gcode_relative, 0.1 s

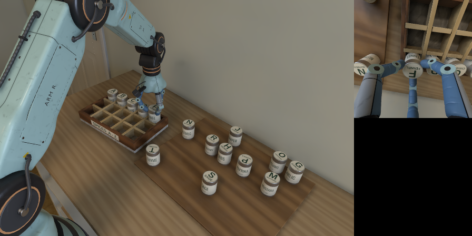R 515 221 96, 1 0 -100, 23 97 0, 38, tips 0 -27 146, 23 13 146, -23 13 146. Base. Camera 26 -410 678, 54 57 -62, 73 -69 1

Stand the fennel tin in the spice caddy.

G91 G1 X-0.2 Y-0.1 Z-5.2 A0.0 B0.0 C0.0 S22.8
